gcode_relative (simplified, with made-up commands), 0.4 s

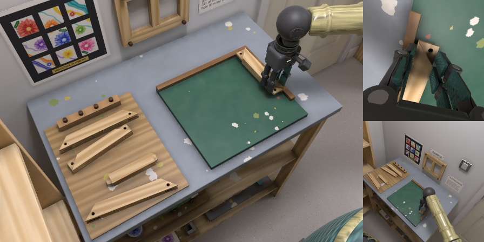R 563 -363 65, 0 0 -100, 17 99 0, 35. Base. Camera 232 304 890, 41 -36 -84, -66 -75 0

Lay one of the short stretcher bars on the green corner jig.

G91 G1 X5.6 Y-6.4 Z-12.9 A0.0 B0.0 C0.0 S0.0
